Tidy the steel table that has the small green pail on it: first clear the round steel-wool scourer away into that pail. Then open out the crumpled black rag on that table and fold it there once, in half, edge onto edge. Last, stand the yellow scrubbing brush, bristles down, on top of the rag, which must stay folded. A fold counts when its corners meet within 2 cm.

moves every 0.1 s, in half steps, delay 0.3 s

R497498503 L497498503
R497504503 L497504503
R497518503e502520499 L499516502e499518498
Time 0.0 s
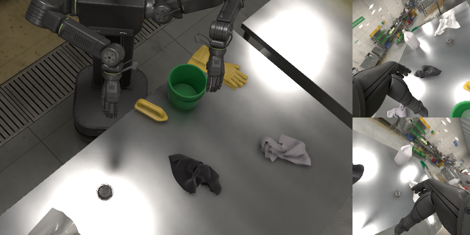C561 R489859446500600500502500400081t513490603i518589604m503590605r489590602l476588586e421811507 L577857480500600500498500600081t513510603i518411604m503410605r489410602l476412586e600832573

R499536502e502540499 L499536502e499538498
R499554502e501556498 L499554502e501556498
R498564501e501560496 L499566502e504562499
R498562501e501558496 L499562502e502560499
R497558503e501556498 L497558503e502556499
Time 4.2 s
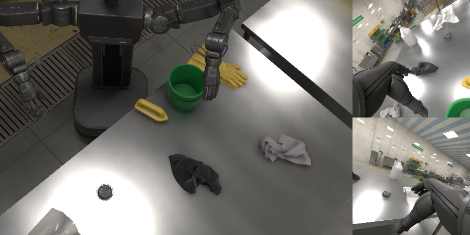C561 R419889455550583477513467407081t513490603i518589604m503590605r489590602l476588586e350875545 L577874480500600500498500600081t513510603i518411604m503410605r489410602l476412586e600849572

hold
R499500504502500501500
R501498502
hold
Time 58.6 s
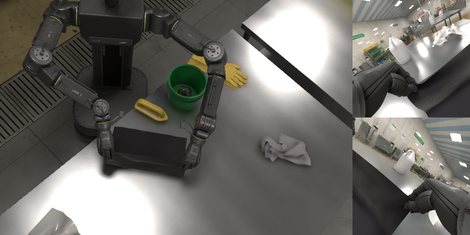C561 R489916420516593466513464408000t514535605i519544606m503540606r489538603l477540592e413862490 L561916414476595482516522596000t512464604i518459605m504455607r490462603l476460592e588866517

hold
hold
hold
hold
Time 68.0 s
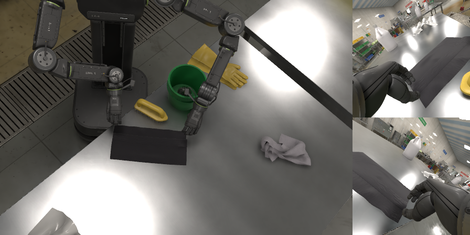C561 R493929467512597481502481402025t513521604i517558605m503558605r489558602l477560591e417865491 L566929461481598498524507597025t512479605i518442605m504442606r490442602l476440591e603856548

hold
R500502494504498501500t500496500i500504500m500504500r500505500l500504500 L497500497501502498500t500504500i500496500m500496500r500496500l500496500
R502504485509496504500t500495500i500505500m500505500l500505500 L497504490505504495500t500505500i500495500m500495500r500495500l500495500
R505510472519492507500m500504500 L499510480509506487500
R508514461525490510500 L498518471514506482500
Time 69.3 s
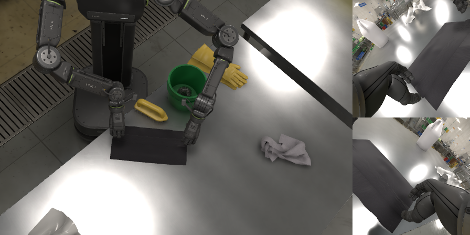C561 R496933454501600510513510401034t513516604i518563606m503563605r489563602l477565591e423859489 L567935452499599513531488594034t512484605i518437605m504437606r490437602l476436591e597862535

L497532497
R498508499
hold
hold
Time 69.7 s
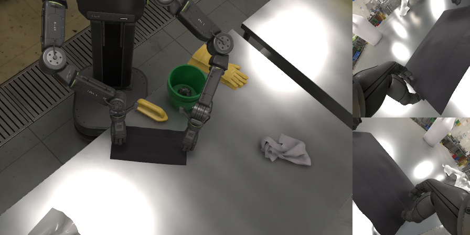C561 R497938450498598517515517403034t513516604i518563606m503563605r489563602l477565591e427861490 L567942449505598517532482593034t512484605i518437605m504437606r490437602l476436591e592867529

hold
hold
L499502502
L499506502
L499510502
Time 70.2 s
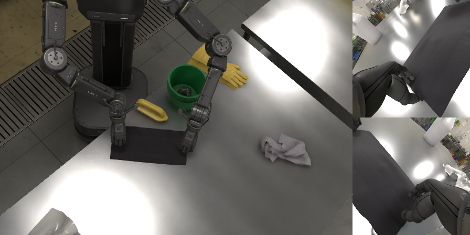C561 R497939450498599517515517403034t513516604i518563606m503563605r489563602l477565591e428862490 L567945449505598517532483593034t512484605i518437605m504437606r490437602l476436591e591868529

L501512502
L501512502
L499512502
L499498502
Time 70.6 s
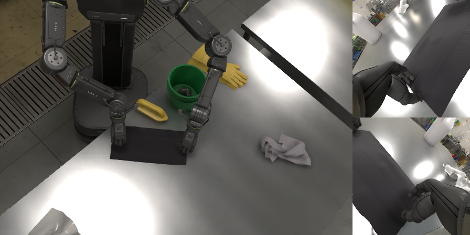C561 R497939450498599517515517403034t513516604i518563606m503563605r489563602l477565591e428862490 L567946449505598517532483593034t512484605i518437605m504437606r490437602l476436591e591868529

hold
L499496502
Lm499499500
L497498503
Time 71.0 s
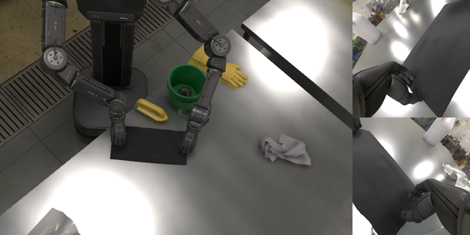C561 R496939450498599517515517403034t513516604i518563606m503563605r489563602l477565591e428862490 L567947449505599516532483593034t512484605i518438605m504438605r490437602l476436591e590869529

Li500499501
Lm500499500
L498498507504500499500i500499500
L498496509507500496500
L496496509515500494500m500501500
L495494505523500492500i500499500
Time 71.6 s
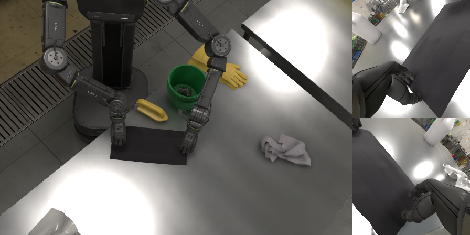C561 R497939450498599517515517403034t513516604i518563606m503563605r489563602l477565591e428862490 L567946449505598516532483593034t512484605i518438606m503437605r490437602l476436591e591869529

L495492504532500489500
L496492501540500487500
L496492499545502484500
L496492499545502484500
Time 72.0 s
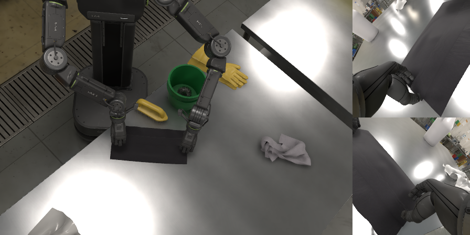C561 R497939450498599517515517403034t513516604i518563606m503563605r489563602l477565591e428862490 L567946450508597523531476592035t512484605i518437605m503437605r490437602l476436591e590868527

L494492502538500486500
L495492504528500490500
L496490509517500493500i501500500
L497490513
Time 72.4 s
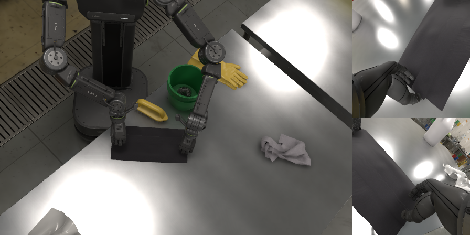C561 R497939450498599517515517403034t513516604i518563606m503563605r489563602l477565591e428862490 L567945450515588545529453583035t512484605i517437605m503438605r490437602l476436591e583868518

L499492513i500501500
hold
hold
hold
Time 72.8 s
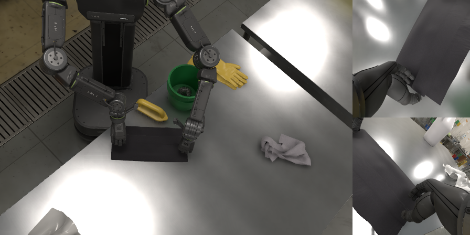C561 R497939450498599517515517403034t513516604i518563606m503563605r489563602l477565591e428862490 L567944451519581556527441576035t512484605i518437605m503438605r490437602l476436591e578868513

L497494505501496502500
L498490509502492506500
L499486511502488508500
L501486512503484510500
L501486512502480514500
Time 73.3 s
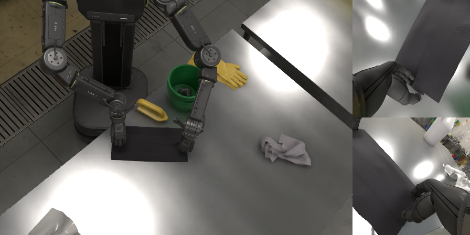C561 R497939450498599517515517403034t513516604i518563606m503563605r489563602l477565591e428862490 L567943452519581556526441576034t512484605i518437605m503438605r490437602l476436591e579868514

L502488514503476518500
L502488516502472524500
L503488518501470527500
L503490518500468529500
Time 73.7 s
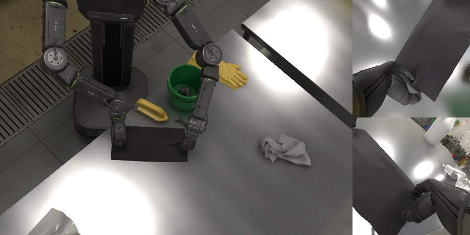C561 R497939450498599517515517403034t513516604i518563606m503563605r489563602l477565591e428862490 L567941454510581558523441578034t512484605i518438605m503438605r490437602l476436591e581867516

L503492518499466527500
L502494514500470523500
L501494512500476516500
L500494506499486511500
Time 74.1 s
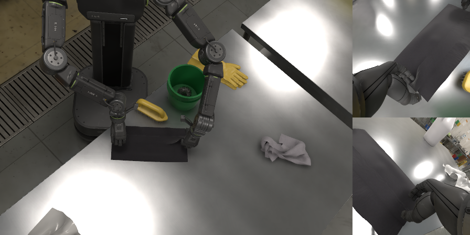C561 R497939450498599517515517403034t513516604i518563606m503563605r489563602l477565591e428862490 L567940456486580558518444581034t512484605i518438605m503438605r490437602l476436591e585868521

L499496504
hold
hold
hold
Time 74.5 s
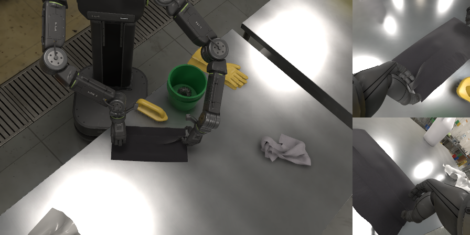C561 R497939450498599517515517403034t513516604i518563606m503563605r489563602l477565591e428862490 L567939458472578556513445583034t512484605i518438605m503438605r490437602l476436591e587868523

L496498507495502497500
L494500514490504494500
L493500521483506492500
L492504523477508490500e529488538
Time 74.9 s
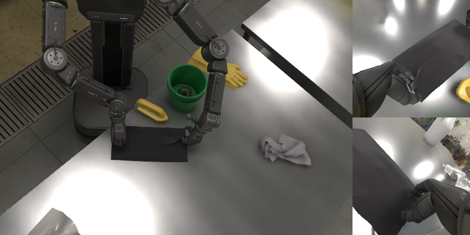C561 R497939450498599517515517403034t513516604i518563606m503563605r489563602l477565591e428862490 L567939458471578555513446583034t512484605i518438605m503438605r490437602l476436591e587868524

L489508522472508487500e529486540
L488512518467508486500
L488514516463508485500
L490514515463508487500
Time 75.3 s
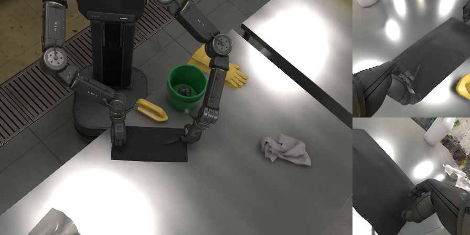C561 R497939450498599517515517403034t513516604i518563606m503563605r489563602l477565591e428862490 L566940460478586547513455588034t512484605i518438605m503438605r490437602l476436591e592867530

L491512513468508488500
L491510511475506490500
hold
hold
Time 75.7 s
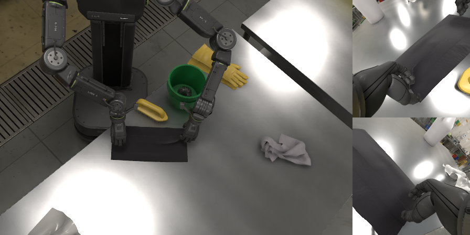C561 R497939450498599517515517403034t513516604i518563606m503563605r489563602l477565591e428862490 L565943462485594531514471595034t512484605i518438605m503438605r490437602l476436591e595865535

hold
L499498502498500501500
hold
hold
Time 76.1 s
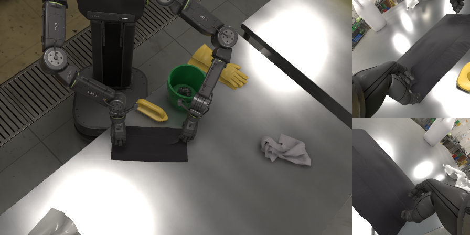C561 R497939450498599517515517403034t513516604i518563606m503563605r489563602l477565591e428862490 L565944462489597523515478596034t512484605i518438605m503438605r490437602l476436591e597865538

hold
L498494499
L497490497500502500500
L496486495499504498500
L496484495
